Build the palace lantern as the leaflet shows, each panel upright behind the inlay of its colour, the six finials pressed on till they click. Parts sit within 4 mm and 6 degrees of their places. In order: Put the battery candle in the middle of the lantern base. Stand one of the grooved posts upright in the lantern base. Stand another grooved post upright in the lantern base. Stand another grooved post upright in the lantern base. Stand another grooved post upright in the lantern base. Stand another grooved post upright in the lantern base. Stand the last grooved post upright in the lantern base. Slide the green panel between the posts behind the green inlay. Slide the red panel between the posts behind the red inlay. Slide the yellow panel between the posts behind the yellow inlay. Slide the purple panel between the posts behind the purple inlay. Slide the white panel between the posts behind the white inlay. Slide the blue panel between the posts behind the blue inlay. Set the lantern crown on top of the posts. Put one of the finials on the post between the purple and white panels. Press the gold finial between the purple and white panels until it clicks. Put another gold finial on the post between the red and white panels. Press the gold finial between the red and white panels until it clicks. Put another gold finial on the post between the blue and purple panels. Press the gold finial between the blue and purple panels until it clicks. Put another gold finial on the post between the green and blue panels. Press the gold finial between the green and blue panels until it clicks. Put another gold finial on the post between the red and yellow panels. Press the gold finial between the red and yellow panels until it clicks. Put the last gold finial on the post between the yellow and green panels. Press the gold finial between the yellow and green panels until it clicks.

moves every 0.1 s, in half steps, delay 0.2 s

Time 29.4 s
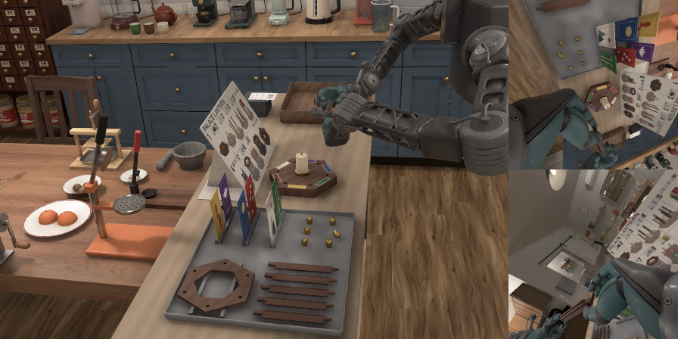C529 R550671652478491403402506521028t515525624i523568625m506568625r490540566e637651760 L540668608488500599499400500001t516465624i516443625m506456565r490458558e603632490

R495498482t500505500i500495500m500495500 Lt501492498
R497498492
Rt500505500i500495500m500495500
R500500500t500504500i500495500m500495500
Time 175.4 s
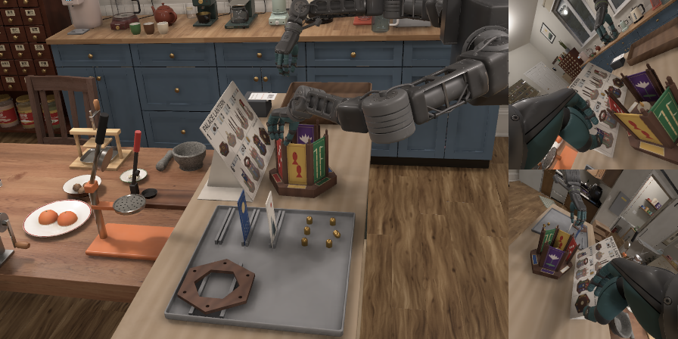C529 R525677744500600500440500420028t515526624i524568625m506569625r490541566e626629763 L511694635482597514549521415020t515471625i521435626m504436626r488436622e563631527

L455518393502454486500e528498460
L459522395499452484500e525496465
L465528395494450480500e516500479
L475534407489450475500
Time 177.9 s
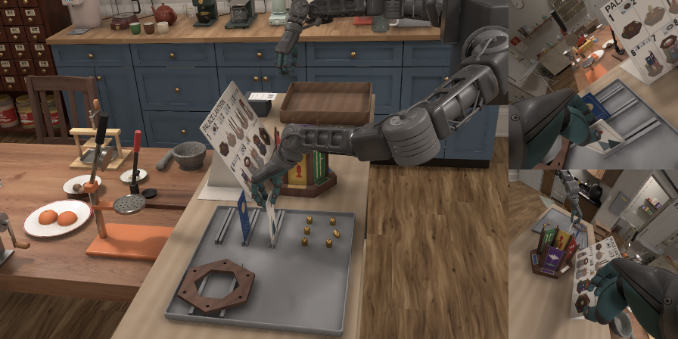C529 R525677744500600500440500420028t515526624i524568625m506569625r490541566e626629763 L498717589506600498597494477001t515462625i521446627m504446626r488445622e573639515

Lt501488495i500507497m500501498r500502499
Lt502483493i499510497m500503498r500503498
Li499508497r501503498
L500494500t502485494
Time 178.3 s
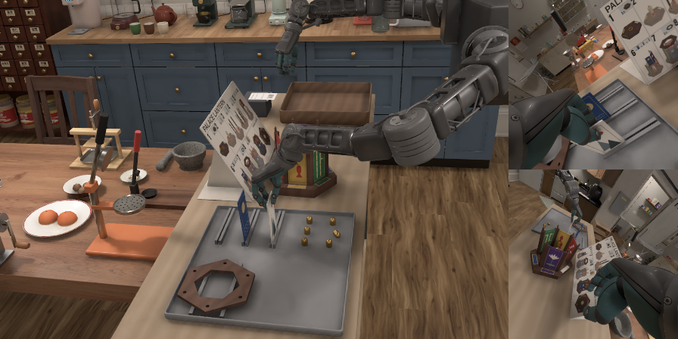C529 R525677744500600500440500420028t515526624i524568625m506569625r490541566e626629763 L498717589506600498597493477000t515462625i521449626m504447625r487448622e573639515

L499464502498502499500m500502498r501503499e498478495
L499428506498504499500r500502499e498464490
L496404518499508497500i500506498m500500499e493460497
L498400532498514495500e484462510
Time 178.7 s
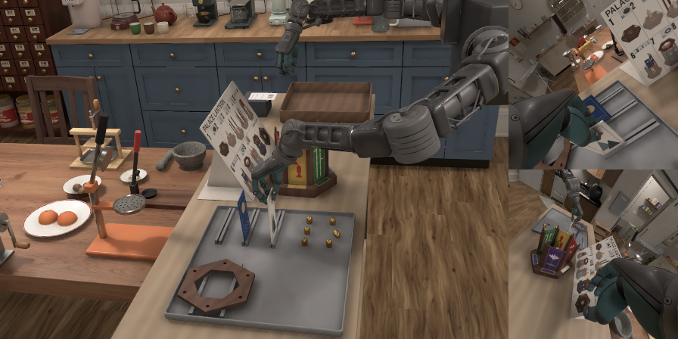C529 R526677744500600500440500420028t515526624i524568625m506569625r490541566e626629763 L498714589507600498597493476000t515463625i520450625m504449625r488449622e573637515

L501400551496518494500e476462524
L504404568496522494500
L509412584496522494500
L514420593498522495500
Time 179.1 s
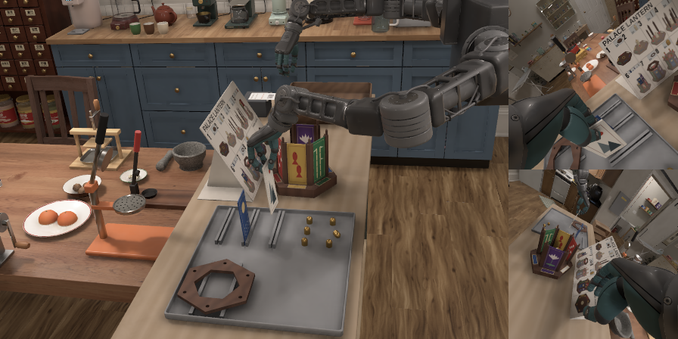C529 R525677744500600500440500420028t515526624i524568625m506569625r490541566e626629763 L498690597509599495593490466000t515462624i521449626m504448624r487449622e570628516

L519430601500522496500
L523438608500520496500e465472570
L525448613502518496500e467472575
L525454613504518497500
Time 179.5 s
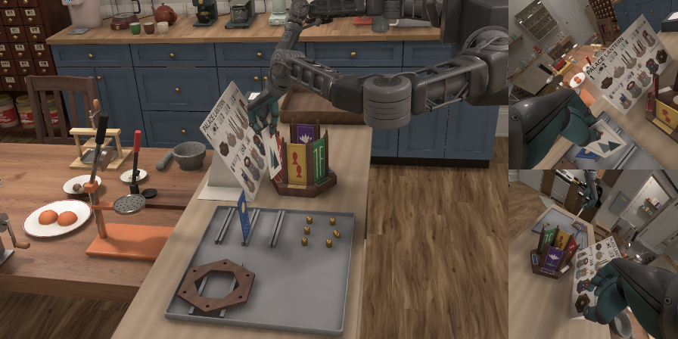C529 R525677744500600500440500420028t515526624i524568625m506569625r490541566e626630763 L501675615512599492587486452000t515462624i521449626m504448624r487449622e562623527

L528462615504518500500t501483494i499507497m500501500
L529466617504518500500
L530474620506518501500e485492590
L528478619508518502500e492494584
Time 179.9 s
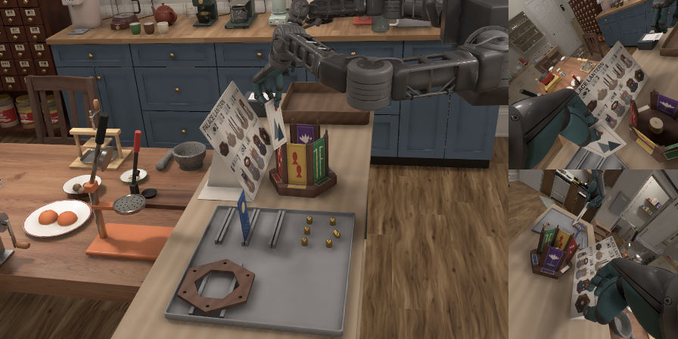C529 R525677744500600500440500420028t515526624i524568625m506569625r490541566e626629763 L506665639512599492579486441000t515462624i521449626m504448624r487449622e556618545

L527486616512520503500e496498580
L526494614514520504500
L519508597515520507500
L512518574515520509500
